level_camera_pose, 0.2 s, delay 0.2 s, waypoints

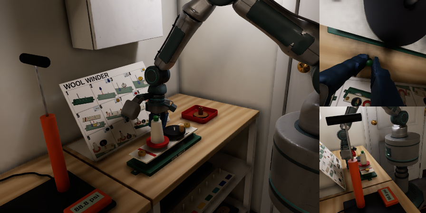R -47 505 950, -9 99 -10, -66 -13 -74, 16. Base. Camera 517, -2 37 93, 100 6 0
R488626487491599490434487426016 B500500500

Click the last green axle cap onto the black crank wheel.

R490616486491599490435487425007 B501500500
